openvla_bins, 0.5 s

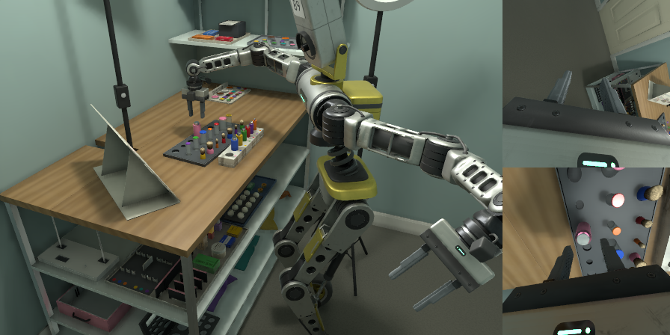R -243 -237 1816, 0 87 49, 92 19 -34, 48. L 266 205 690, -71 66 26, -50 -73 47, 50. Base. Camera 1606, 0 -87 -49

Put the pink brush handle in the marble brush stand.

125 137 136 128 128 128 112 128 128 128 128 128 128 117 128 128 128
